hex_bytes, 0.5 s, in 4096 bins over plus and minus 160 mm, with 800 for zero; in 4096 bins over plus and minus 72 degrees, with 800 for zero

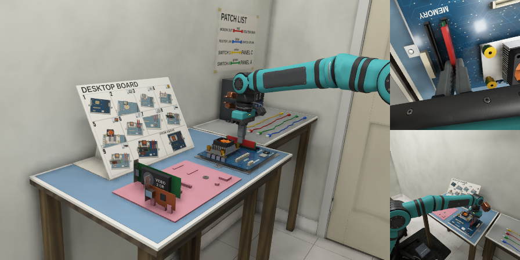R 204 381 1220, 0 100 0, -59 0 -80, 5. Base. Camera 1225, 2 28 96, 100 -6 0

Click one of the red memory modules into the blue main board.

8117FF7EF800800800D12800800800
